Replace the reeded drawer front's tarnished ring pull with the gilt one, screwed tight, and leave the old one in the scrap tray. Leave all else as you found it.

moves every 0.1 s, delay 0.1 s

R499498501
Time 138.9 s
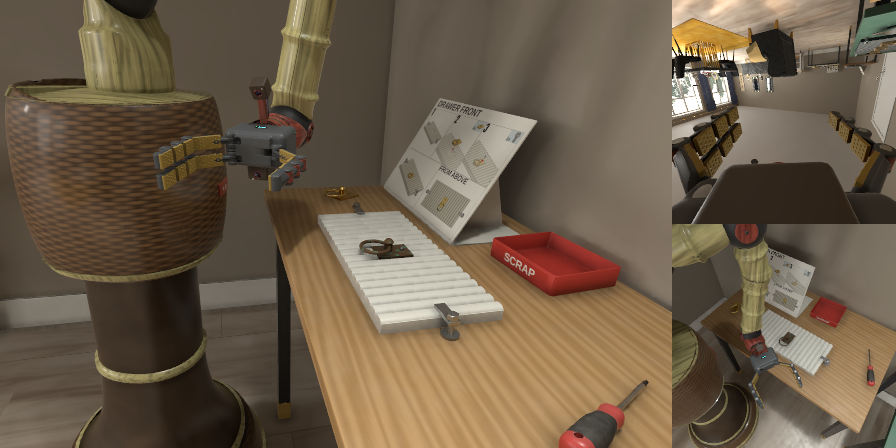C522 R463532368478507403597499478132e487423431

B501496500
B503485500
B505471500
B507458500
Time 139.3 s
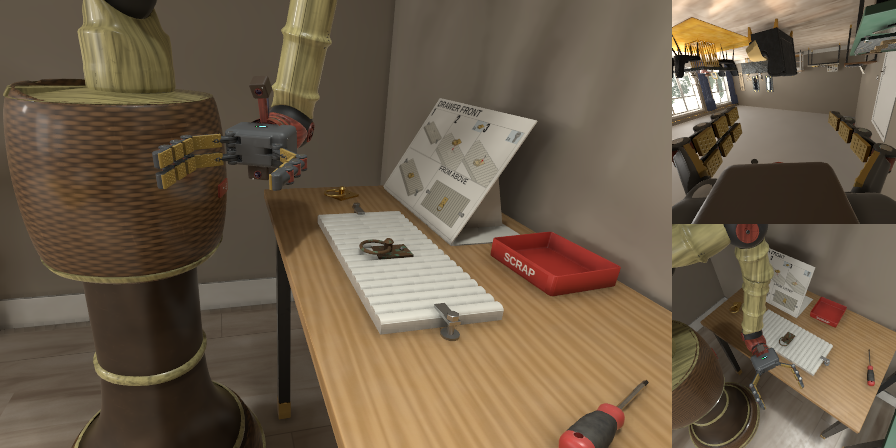C522 R464531365478506403598499478132e488423429

B509448500
B510443499
B509443499
B509446500
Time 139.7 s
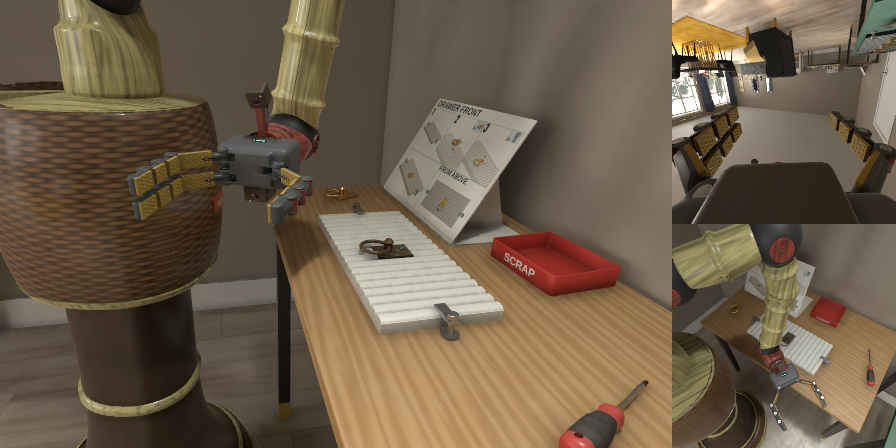C522 R467532340478507403597499478132e490423407

B508454500
B506466500
B503480500
hold
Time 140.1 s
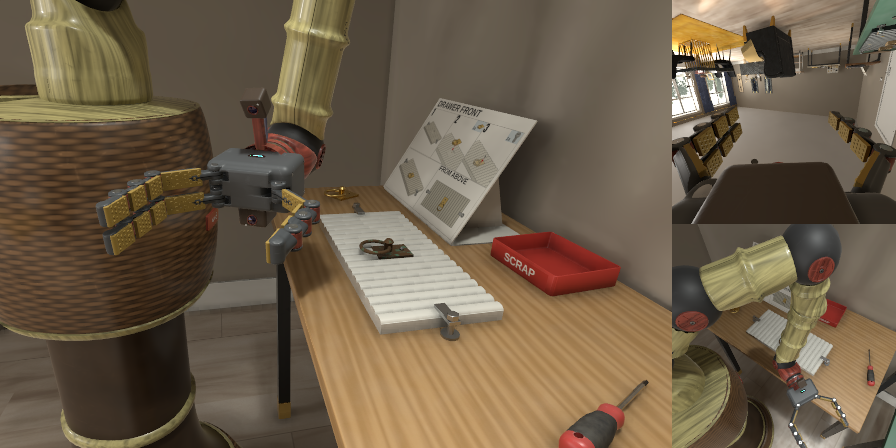C522 R469532322478507403597499478132e493423388

hold
hold
hold
hold
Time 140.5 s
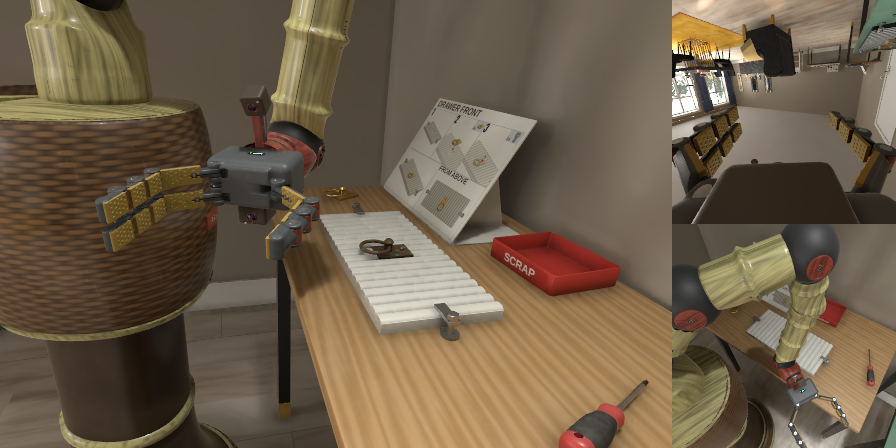C522 R469531323478507403597499478132e493423386

hold
hold
hold
R506499502503501498460
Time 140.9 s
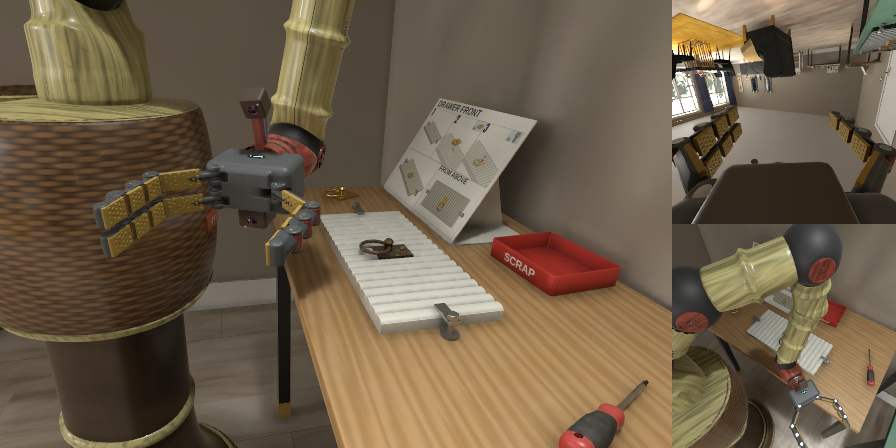C522 R469532322478507403597499478132e493423386

R516500501508503495460
R530502500515505490460
R541505500521507486500
R549507501525508484500
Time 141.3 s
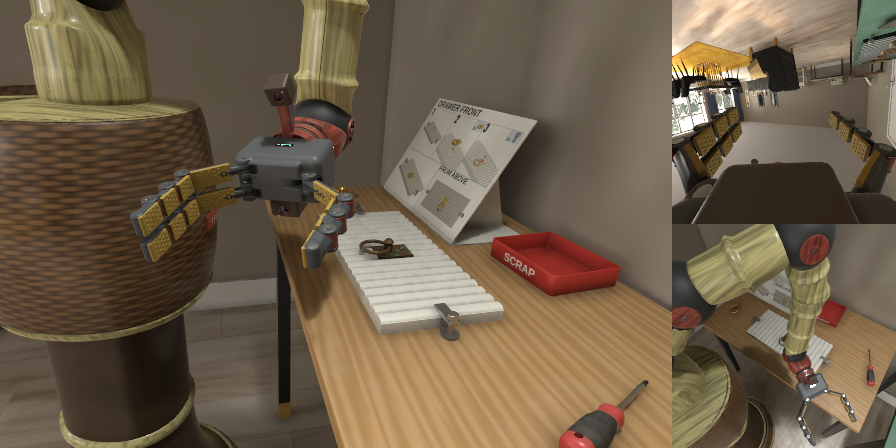C522 R478533322474524406596493472131e490415389

R553508501527507483460
R554509501527507482460
R553511501527508482460
R553512501528508482460
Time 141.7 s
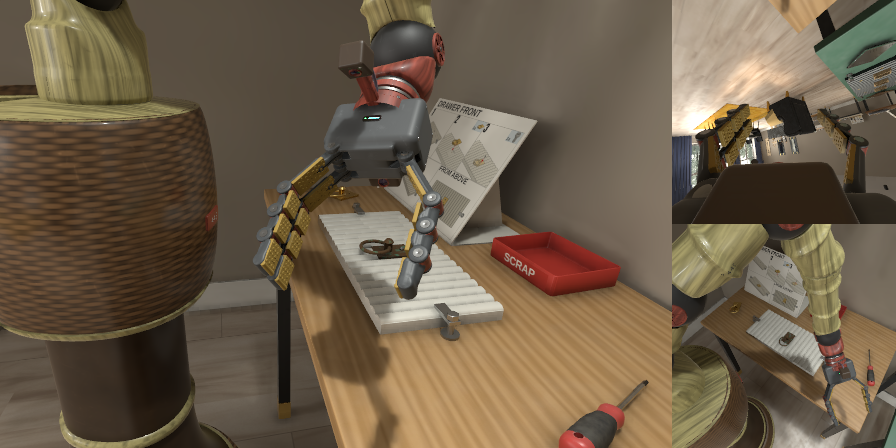C522 R501537322475562426588483456100e481399391

R553513500528507482460
R551513500526507483500
R549513501525507483500
R547514502524507483500
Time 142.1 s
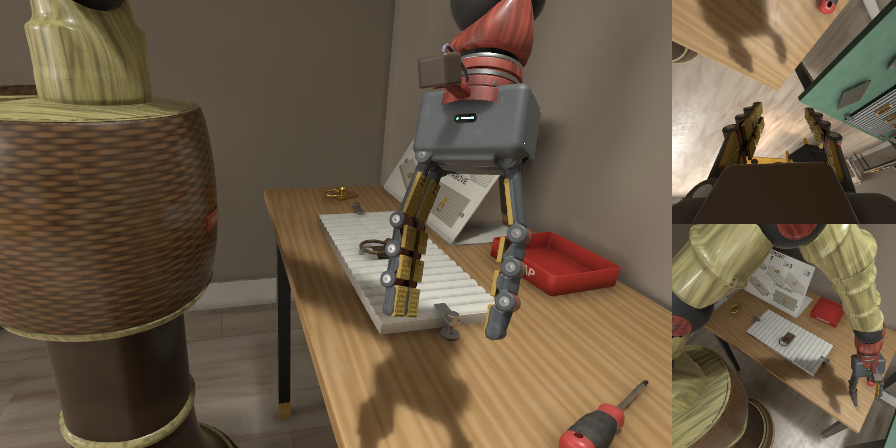C522 R524543322487590458577483439063e477398383

R545514502524506484500
R544516502524506484500
R544518502524507483500
R543521503523507484500
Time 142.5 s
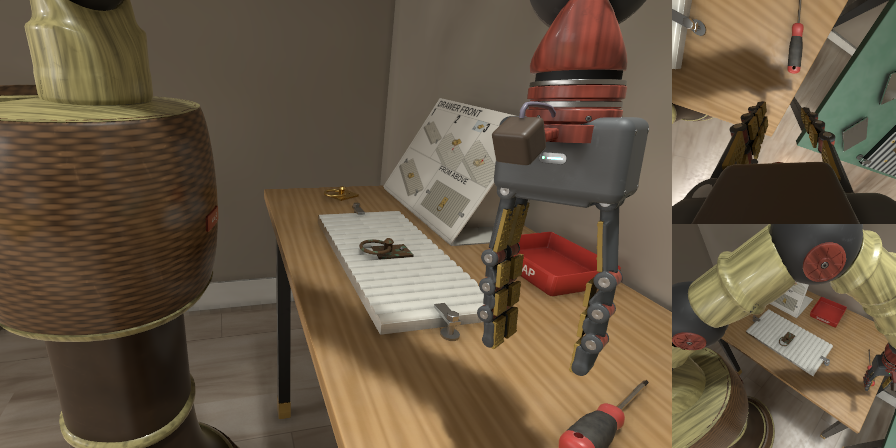C522 R545550322507599492567489427056e478406372

R541523505521506485500
R535523506518505487500
R522519505511503492500
R511512504505501496500
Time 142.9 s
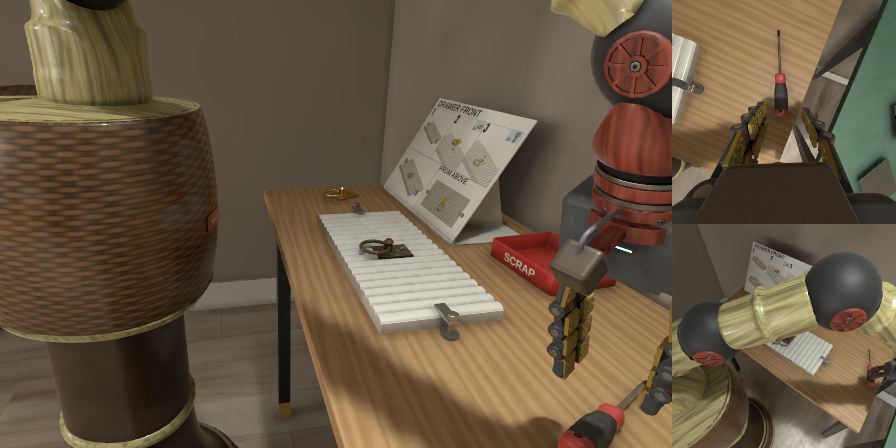C522 R562560323525595517559499419056e482423361

R502505504502501498500
R498500503
hold
hold
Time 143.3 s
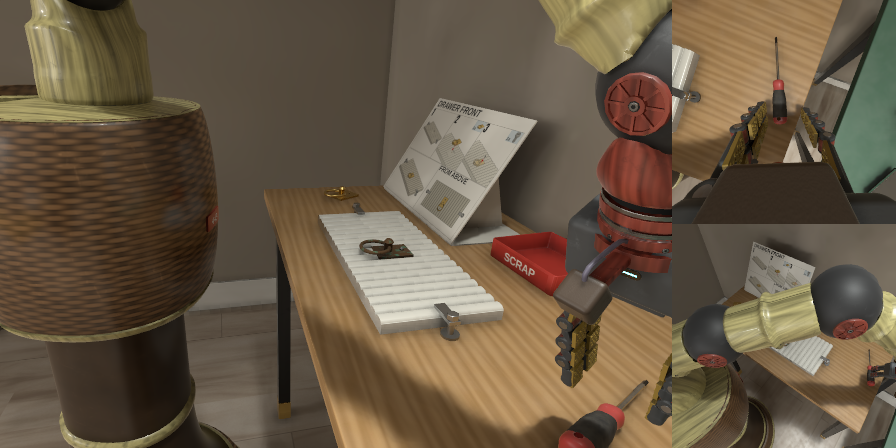C522 R564562324527594520558500419056e483427359

hold
hold
R498497502
hold
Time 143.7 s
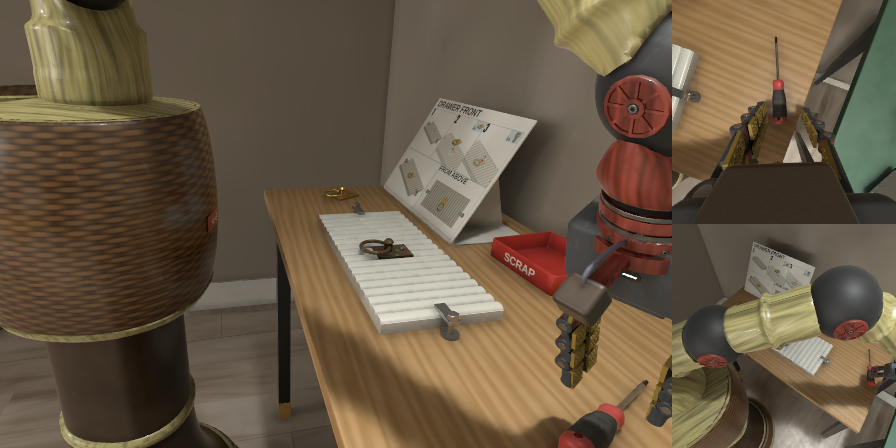C522 R564563324527594520558500419056e483427359

hold
hold
R499503503
R499510505500499500500
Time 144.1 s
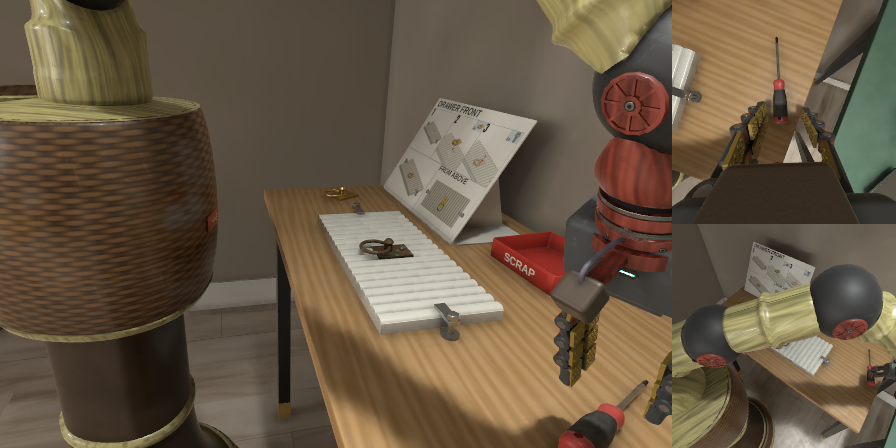C522 R564562324528594520558500419056e483427359

R499519507
R500524509500499499500
R501527509
R503526508
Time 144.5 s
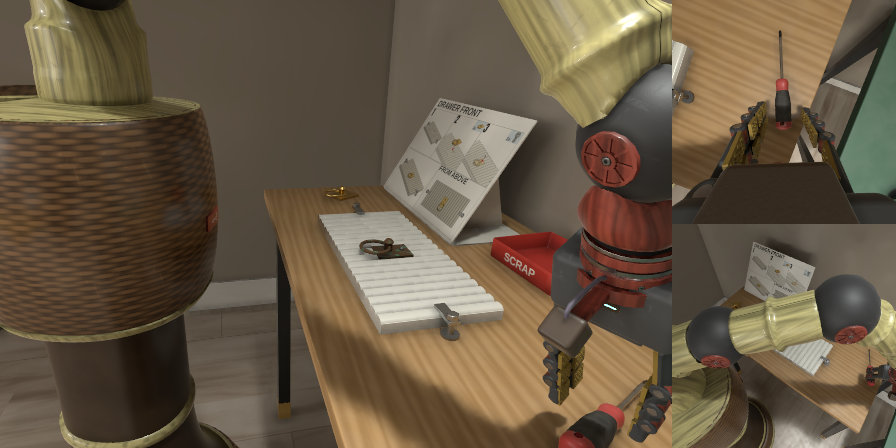C522 R564572327527594520560500420056e485432359

R504522507
R504516505
R502509503
R500504502
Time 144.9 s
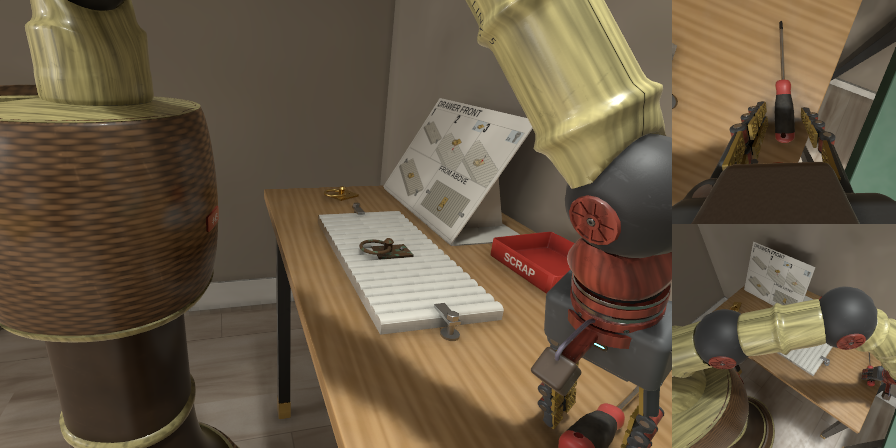C522 R566582329527594521560500420056e489440359

hold
hold
hold
R499498502500500500460
R499498502500500500460
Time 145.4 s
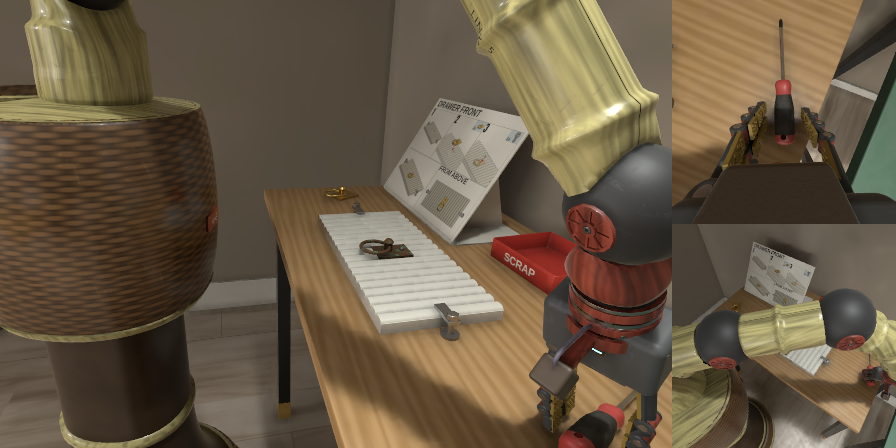C522 R567582329528594520560500420056e489441359

R499498501500500500460
hold
hold
R499498501500500500460
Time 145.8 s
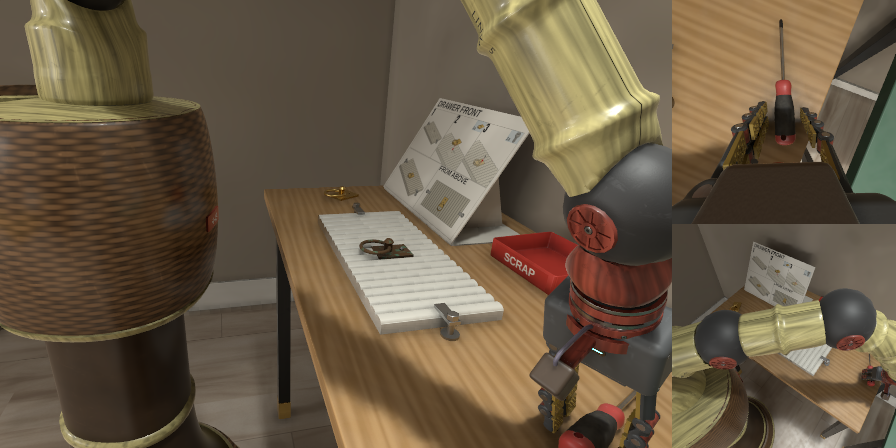C522 R567582329528594520560500420050e489441359

R499498501500500500460
R499498501500500500462
hold
hold
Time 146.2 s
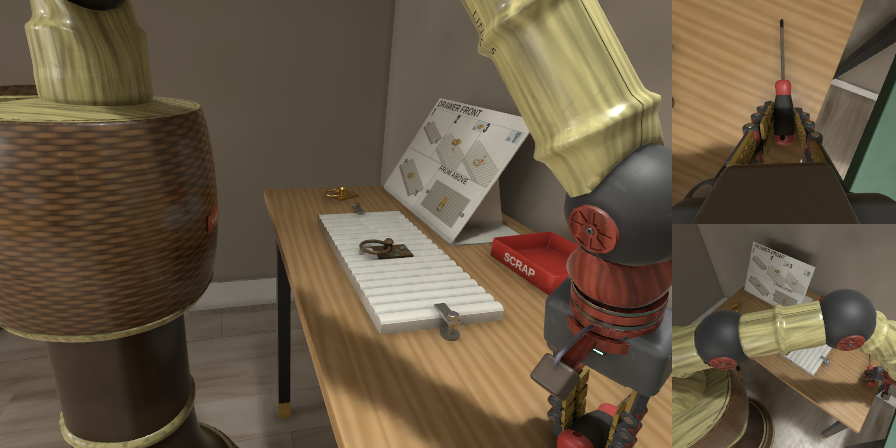C522 R567582329527594521560500420033e489441359

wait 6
R499497501
hold
hold
R499492502
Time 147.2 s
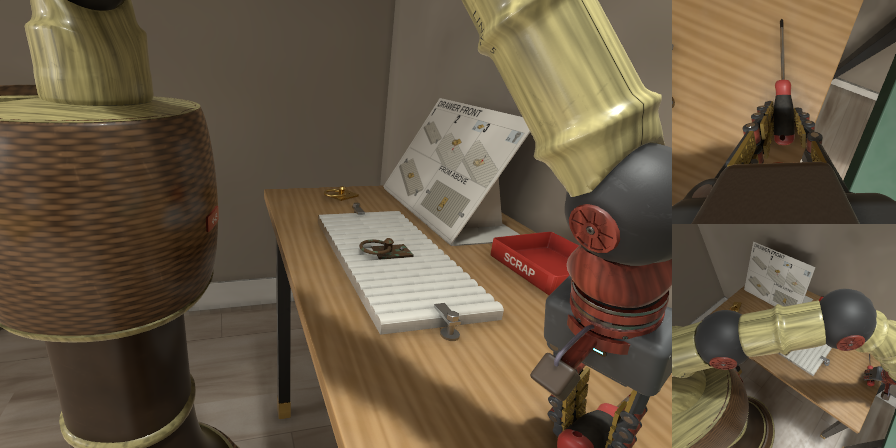C522 R567582329527594521560500420032e489441359

R497486502
R491475504499501501500
R484467509499502504500
R474462515499504506500
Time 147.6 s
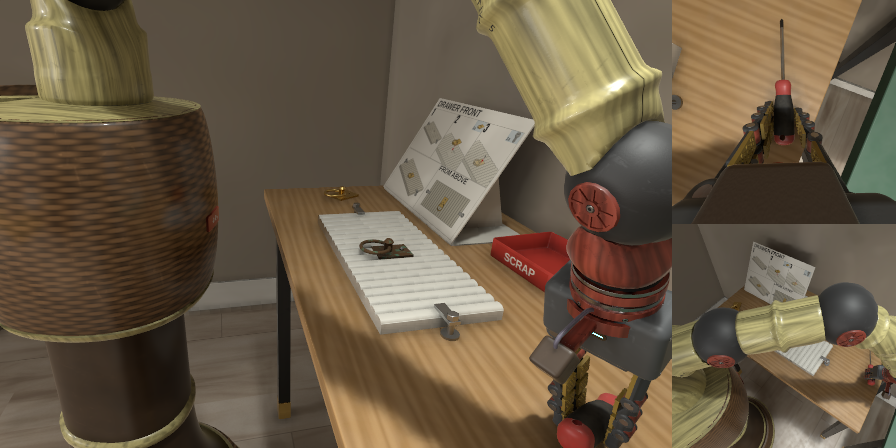C522 R565577330527594520559500419032e488436360

R463463521500506509500
R457467524499508511500
R455471525498508511500
R453475526498507511500
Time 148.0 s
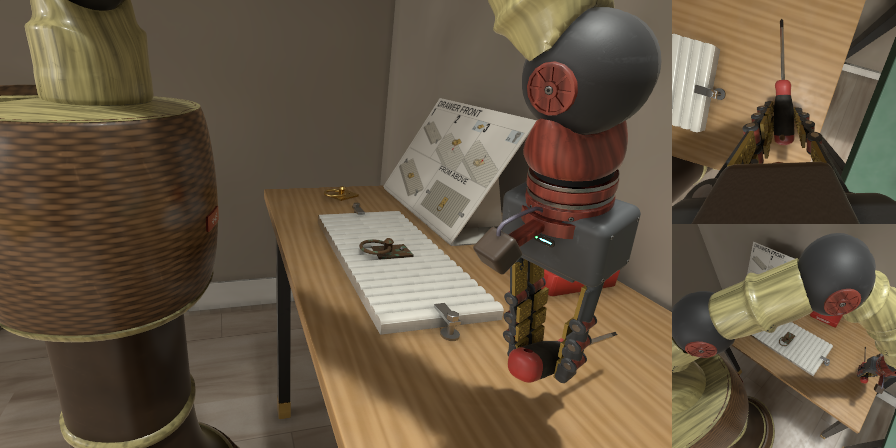C522 R551562337518597516551504414032e482416367

R452476527498507512500
R452478528497507512500
R451480529496507511500
R450482529495507510500
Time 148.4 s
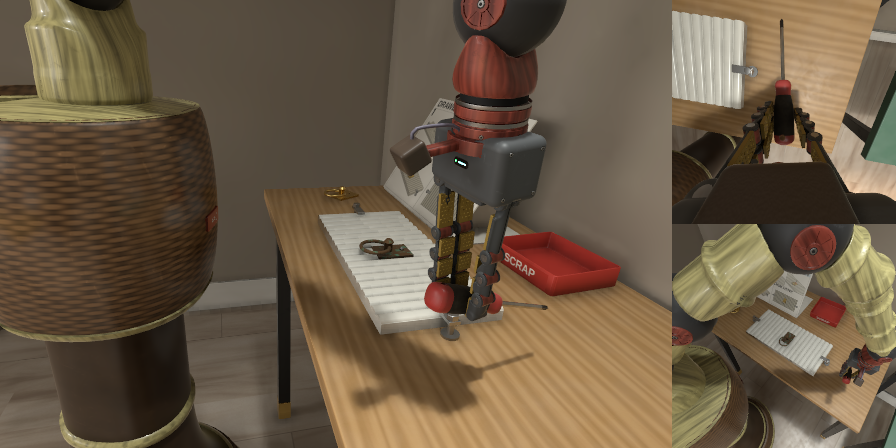C522 R531553349505599510541507409032e475400376

R450483529495507510500
R450485530495506511500
R450487530494505511500
R450491530494505511500
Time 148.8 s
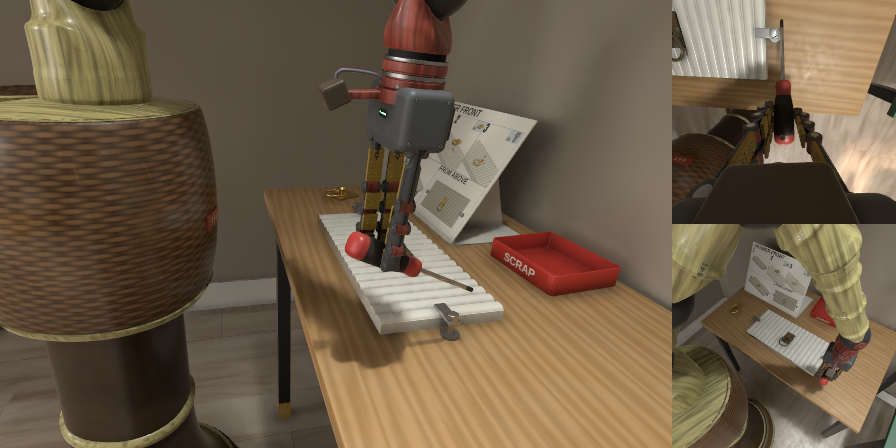C522 R510546361492600503530505405032e468389387

R449495530494505511500
R452502527495503510500
R457508522496502508500
R469511514498501505500
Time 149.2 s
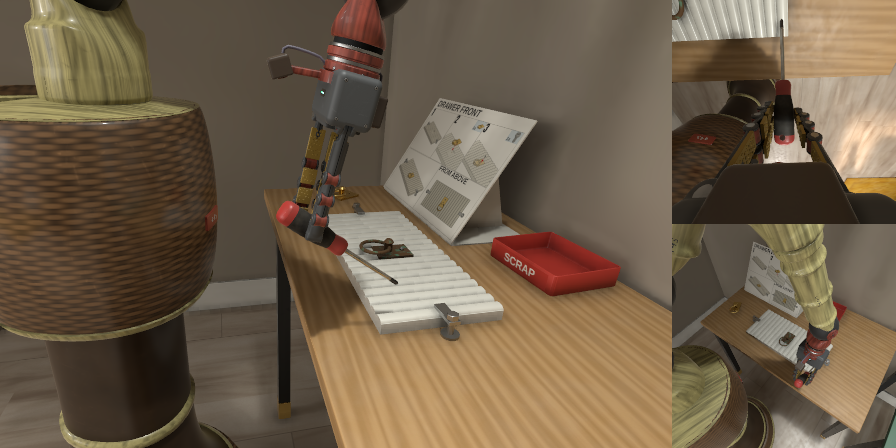C522 R490545373477597495524500403032e464384396

R482510508500501503500
R492505503
R497501501500500500500
hold
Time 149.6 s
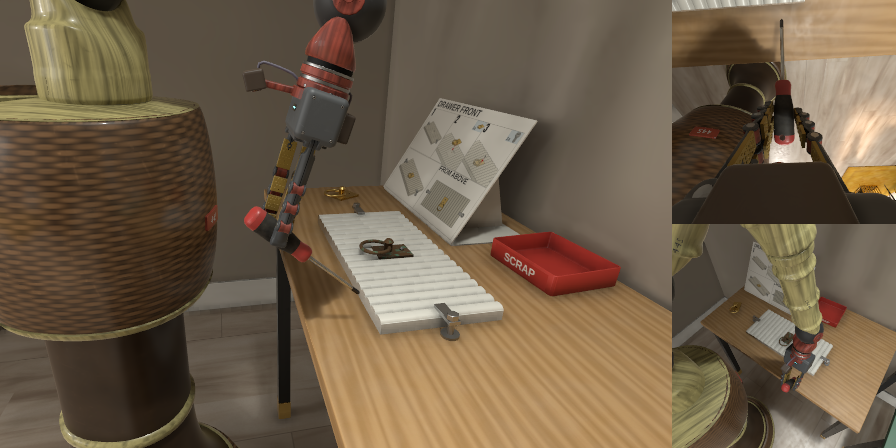C522 R481550378472596494522500403032e467386396

hold
R500503501
R501510501
R502516501
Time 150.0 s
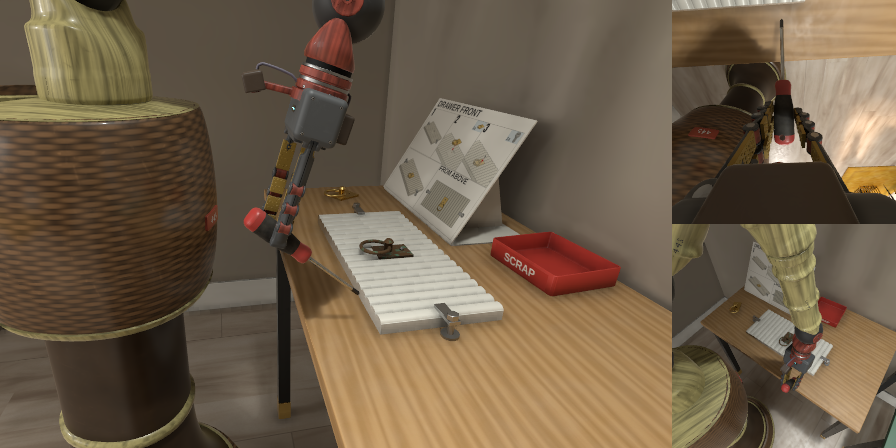C522 R481550378472596494523500403032e467386396

R503519501
R506514502
R508506503500500499500
R512495504500500497500
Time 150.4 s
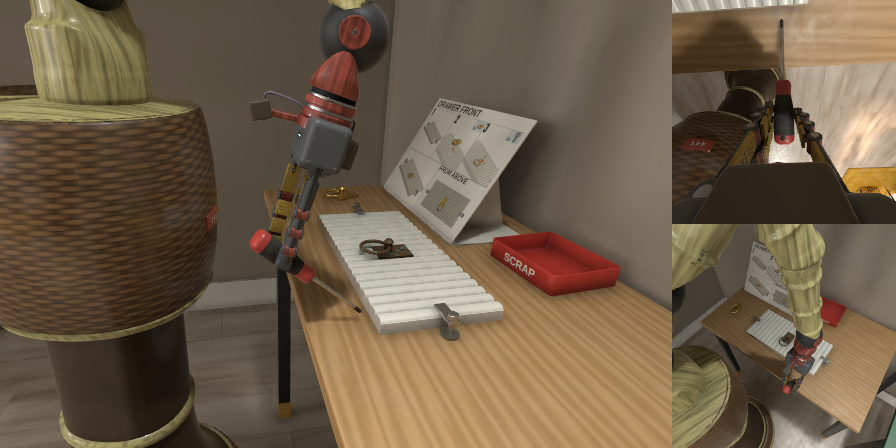C522 R483558378472596494523500403032e473392394

R515487504501500495500
R518481505501500494500
R521480506502500492500
R524480506502500492500
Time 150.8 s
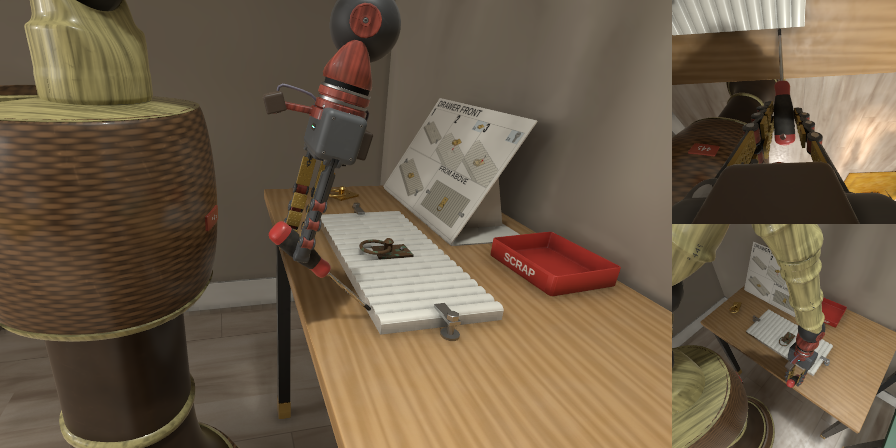C522 R489554380477597494522499403032e471389397

R525482506503500492500
R526485507503500492500
R526487507502500492500
R528489506502500491500
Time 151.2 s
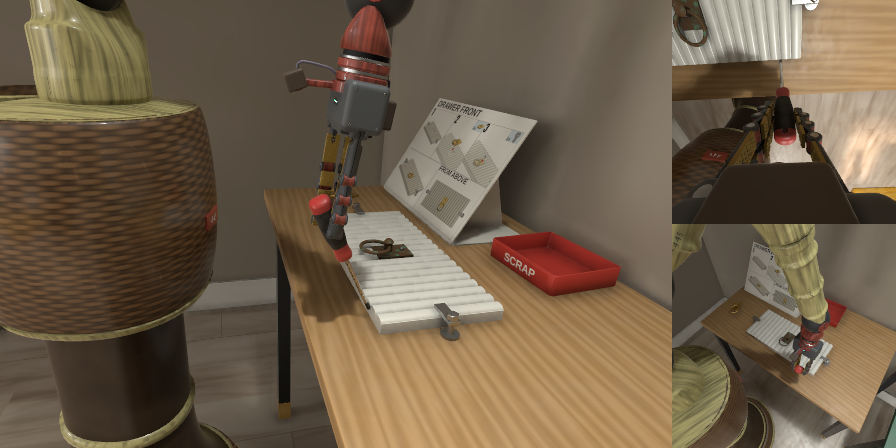C522 R500547382487599497522500403031e467384400

R526492506502500491500
R521494505502500493500
R515496504501500494500
R508497503
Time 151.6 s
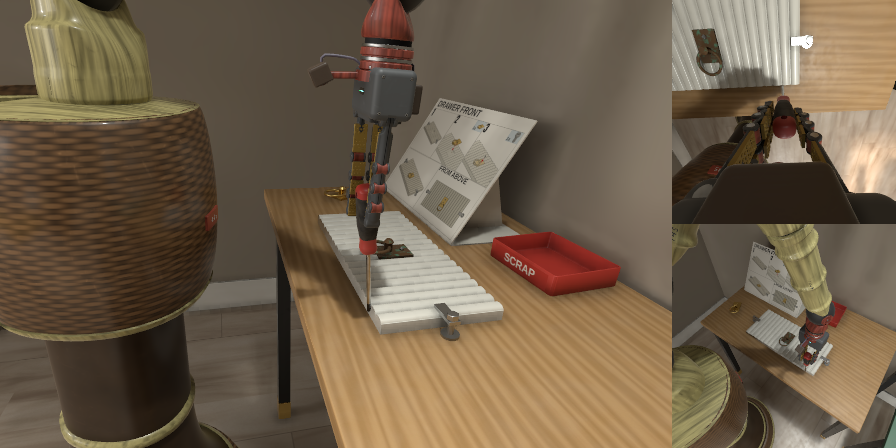C522 R511544385497600499523500403031e466383402

R502498501500500497500
hold
hold
R500495501500501498500
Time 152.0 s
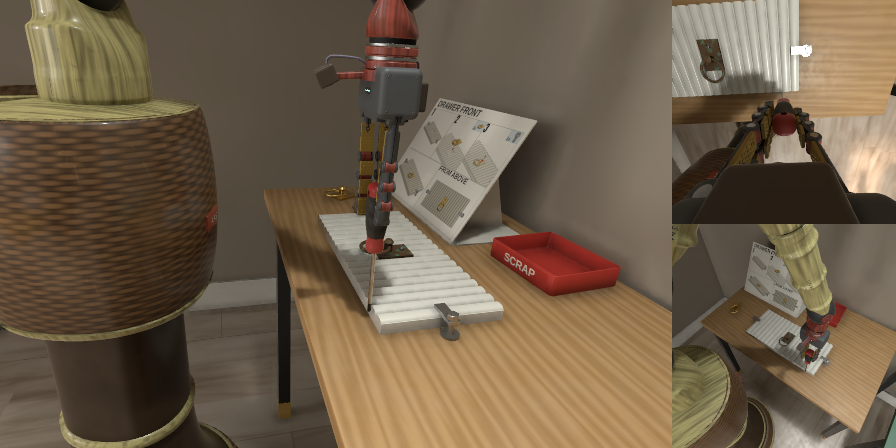C522 R513544385499600500523500403031e466383402

R500490502500503499500
R502483506500508499500
R503477513500514499500
R506472523500523499500
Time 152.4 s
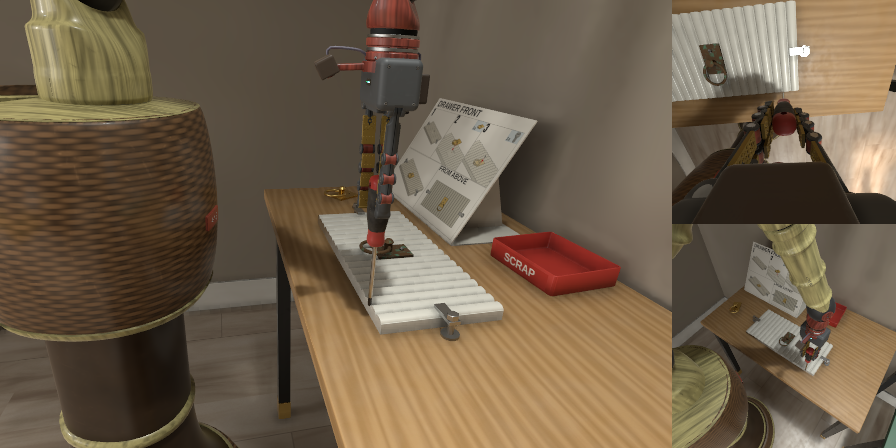C522 R514540386500600500517500401031e464381403

R510471533501532500500
R514475542501537500500
R516481549501541500500
R518487552501542500500
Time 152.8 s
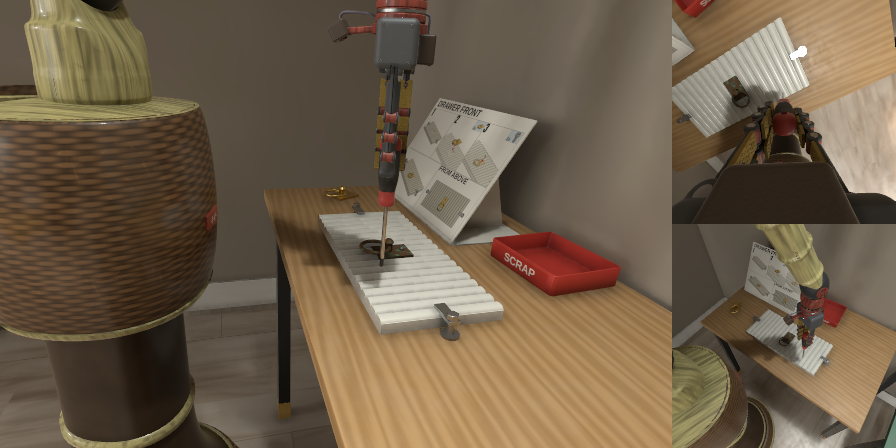C522 R519529399501600499473500404031e458375412

R518492553501542500500
R518499552501542500500
R517503549501540500500
R514507540501533500500
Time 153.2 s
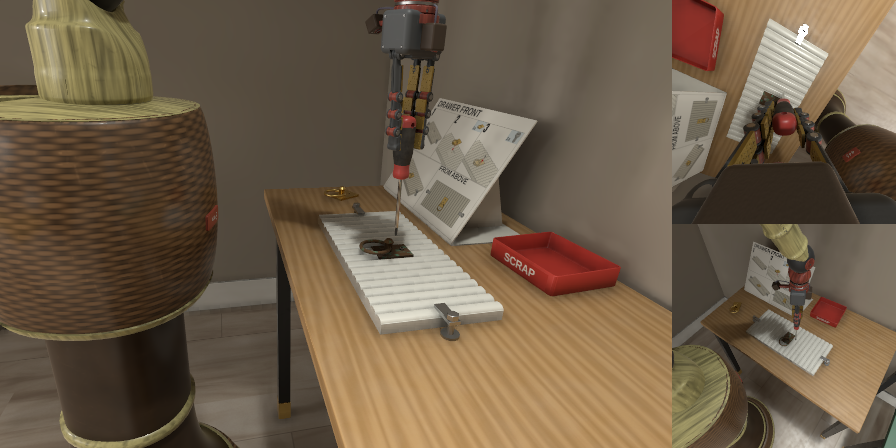C522 R527526422501600499421500439031e460376423

R510510531502526499500
R506512519502517499500
R502512509501509500500
R500510503500504500500
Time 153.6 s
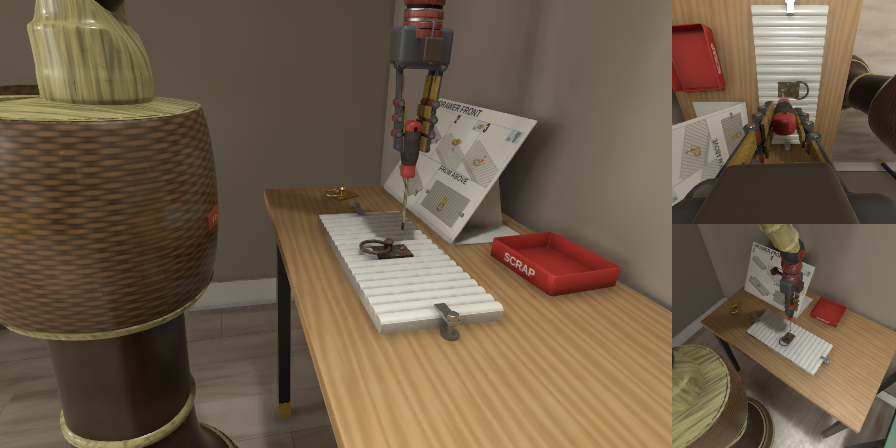C522 R533530437501600499403500474031e466380430

R499508500
R498506499
R498504499
R499502499
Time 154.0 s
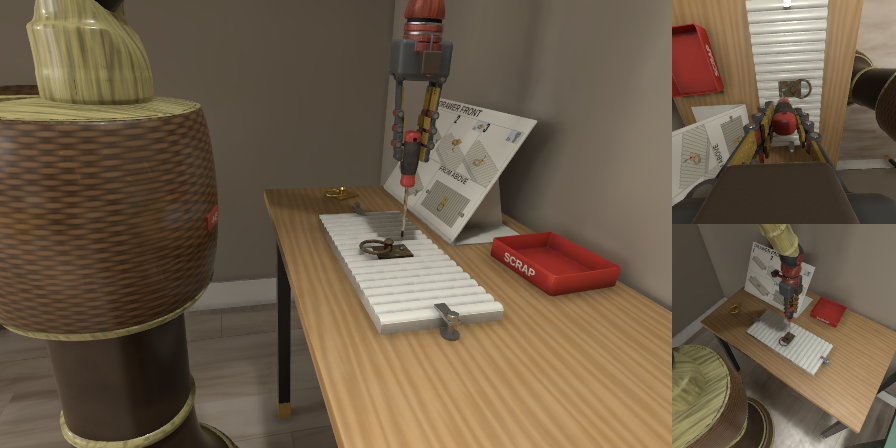C522 R533535437500600499403500477031e469382431

R499501499
hold
hold
hold
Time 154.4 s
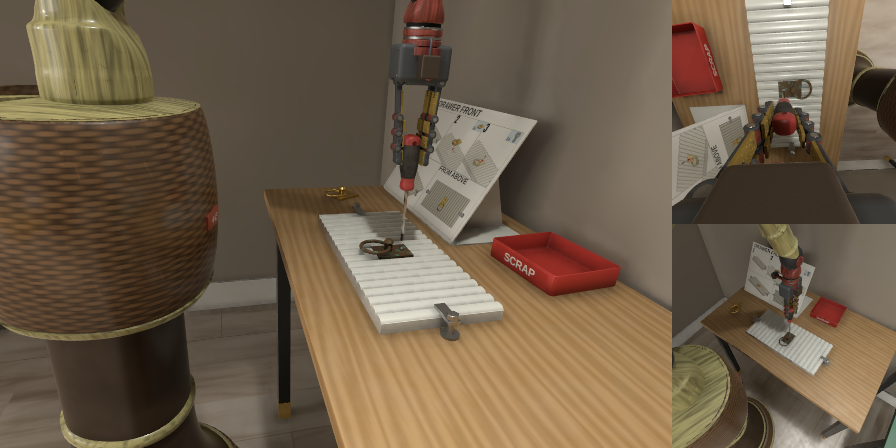C522 R533536438500600499403500477031e470383431

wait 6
R499498497
hold
hold
hold
R499503497
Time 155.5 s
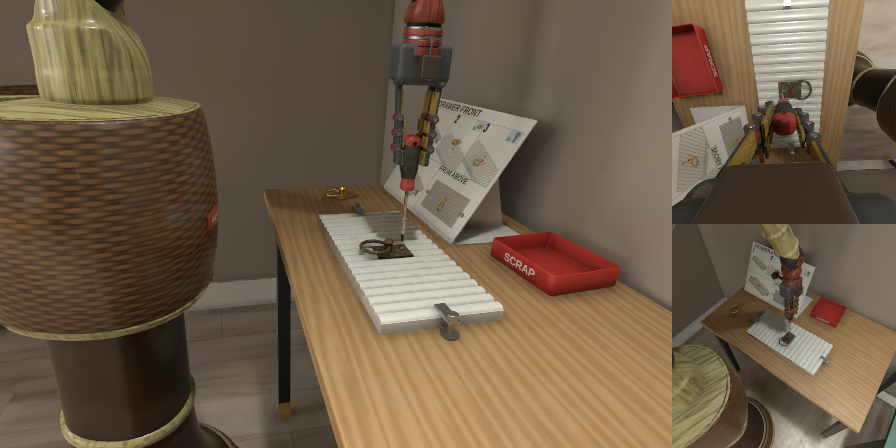C522 R533536437500600499403500477031e470383431

R499506496
R499505496
R500501498
R499500499
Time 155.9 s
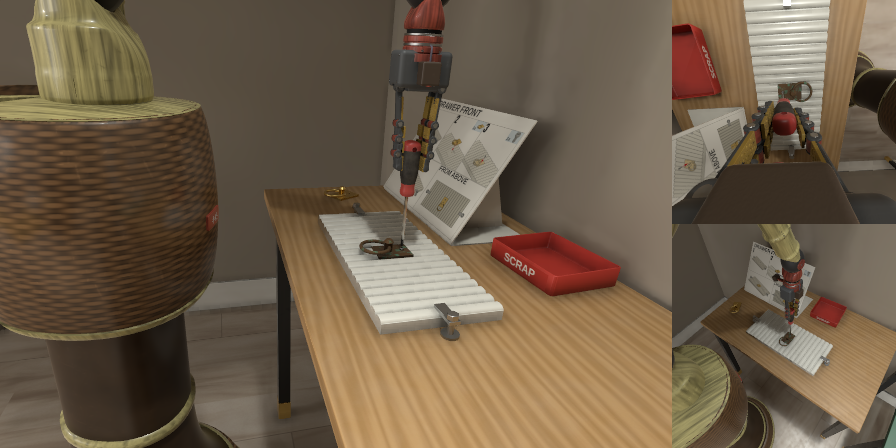C522 R533539436500600499403500477031e471384430

R498501499
R498502499
R499503499500497500500
R499502498500478501500
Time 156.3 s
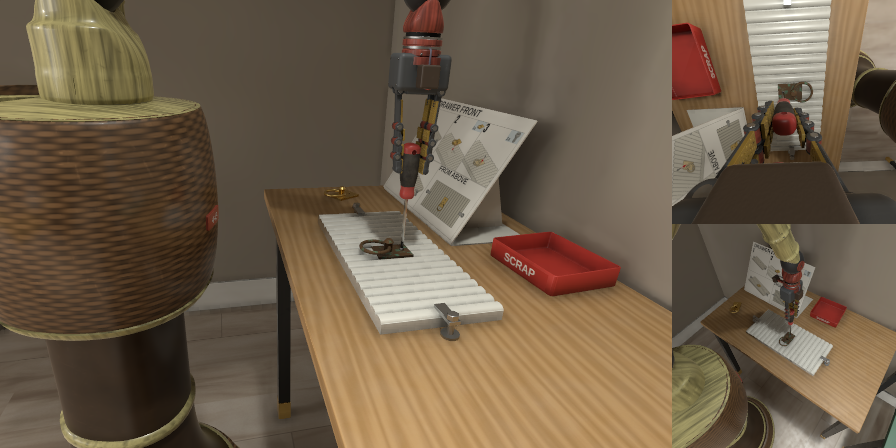C522 R533540436501600500403501477031e472385430

R499500498500457501500
R498500498500448500500
R498500498500446500500
R498500498500445500500
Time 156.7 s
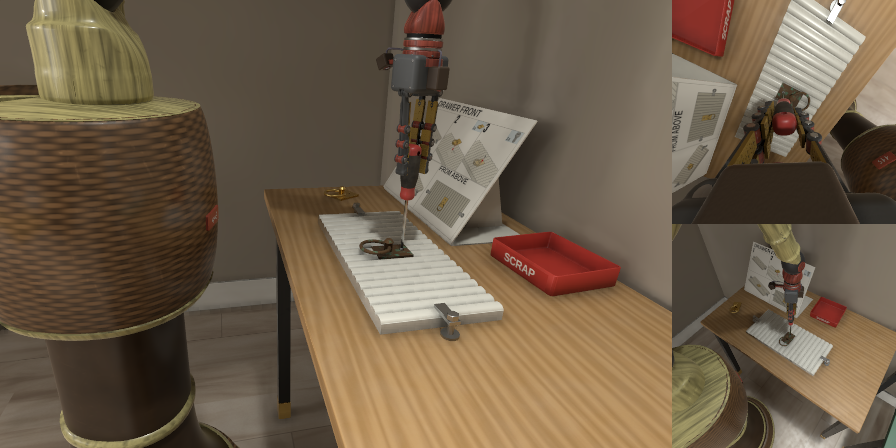C522 R533540436500600500435500424031e472385430

R499500498500445501500
R499500498500446501500
R499500498500446500500
R498500498500445500500
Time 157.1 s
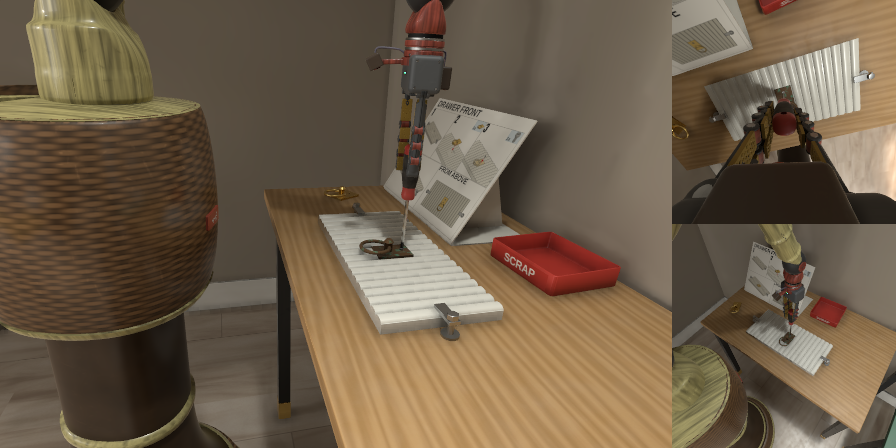C522 R533540435500600500510500401031e472386430

R499500499500445500500
R499500499499446500500
R499500499499446500500
R499500499500445500500
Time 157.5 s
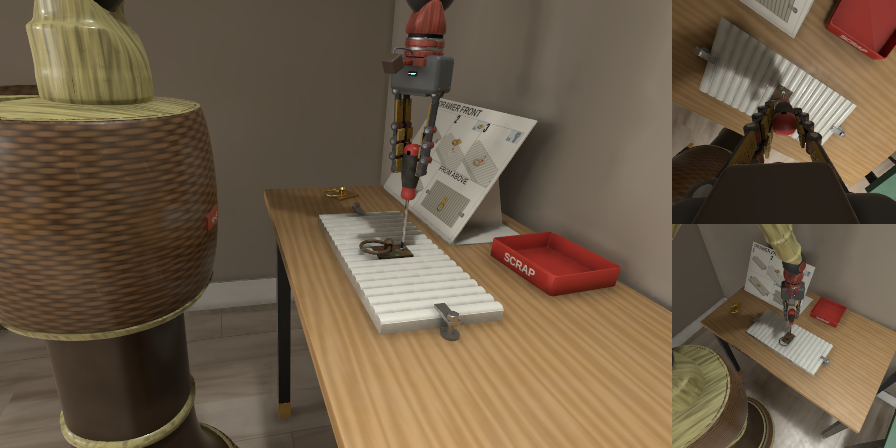C522 R534540435501600500579500439031e472386430

R499500499500445501500
R499500499499446500500
R498500500499449500500
R498500500499468500500
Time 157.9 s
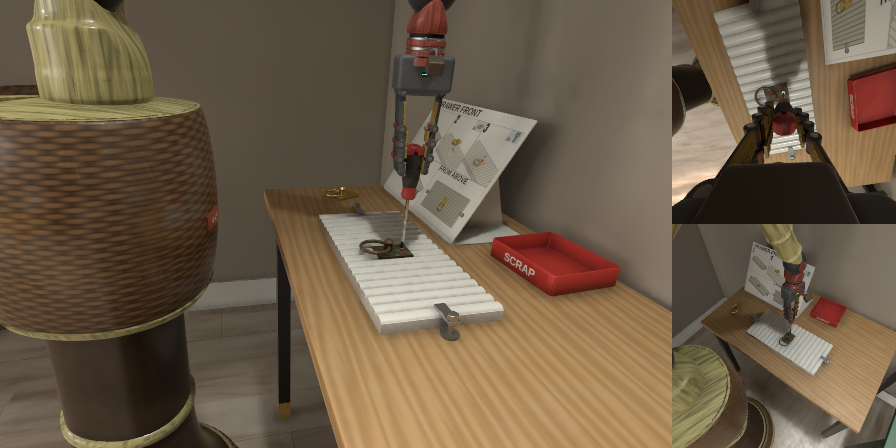C522 R534540435500600500599500516031e472386430

Re510502501
R498500498500498501500
hold
hold
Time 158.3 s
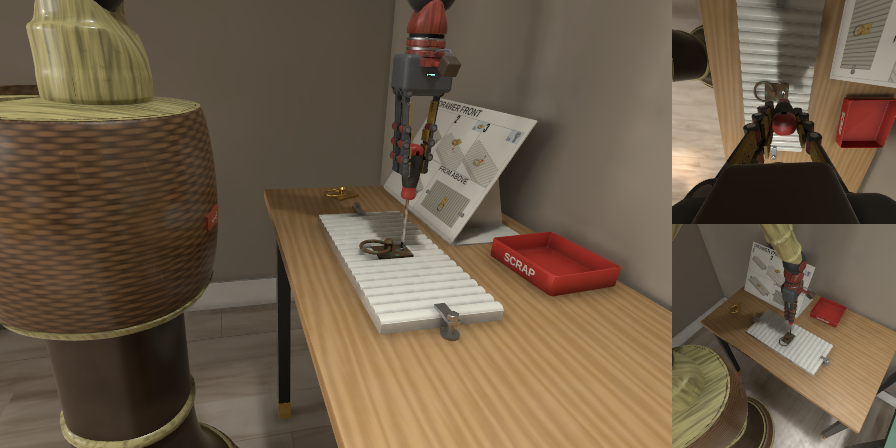C522 R534540435500600501594500534031e473386430

R498496500499498500500
R499492501499500500500
R499492501499521501500
R499496499500544500500
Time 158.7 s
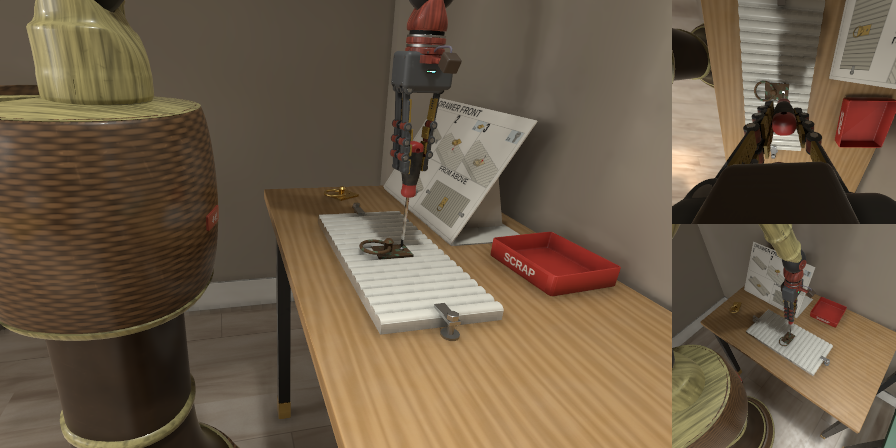C522 R534538436500600500597500523031e472385430

R499498498500555500500
R499498498500557500500
R498498498499557500500
R497498498499557500500
